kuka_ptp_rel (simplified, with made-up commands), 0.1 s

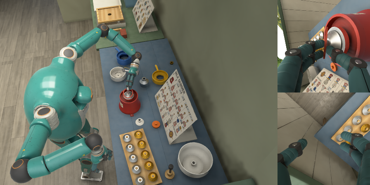R joints 101 110 -82 119 111 -92 -30, 322 -416 326, 0 1 -100, 50 87 1, 64, tips 0 -41 145, 12 40 147, -12 40 147. L joints 76 76 -95 90 -14 64 66, 400 206 172, -21 -86 -47, 12 46 -88, 1, tips 0 12 146, 12 -6 147, -12 -7 147. Torso joints 485. Base. Camera 568 -881 1470, -6 63 -78, 100 5 -4

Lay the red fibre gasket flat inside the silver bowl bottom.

R: GRIP(64.1)
L: PTP_REL {A1 -0.41, A2 -0.71, A3 0.01, A4 -0.92, A5 0.59, A6 0.78, A7 0.07}
L: GRIP(0.0)
